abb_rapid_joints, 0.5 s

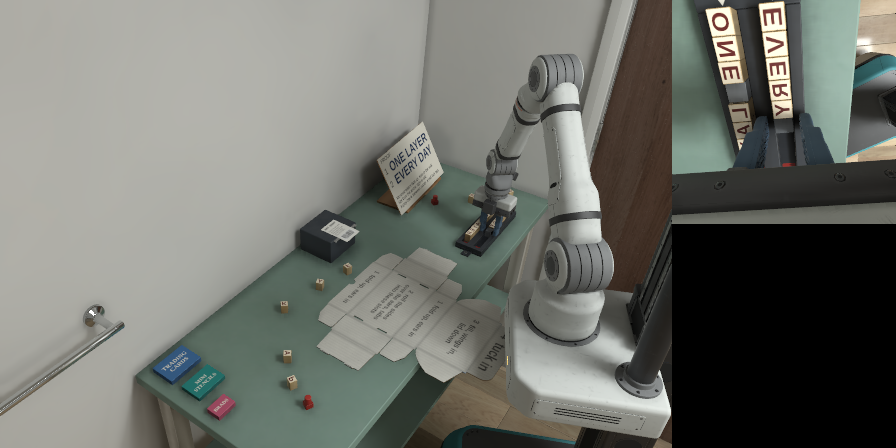R joints 72 38 117 0 25 43, 204 -439 34, 0 1 -100, -91 42 0, 31. Torso joints 516. Base. Camera 365 1089 1123, 15 -79 -59, -98 -19 1
MoveAbsJ [72.0,38.0,117.4,0.4,25.2,42.6], vmax, fine, tool0;
g_MoveTo 30.7;
Set_torso [515.9];
Set_base [0.0,0.0,0.0];

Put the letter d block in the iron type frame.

MoveAbsJ [74.4,36.8,110.7,0.1,33.0,29.7], vmax, fine, tool0;
Set_base [-0.1,0.0,0.0];
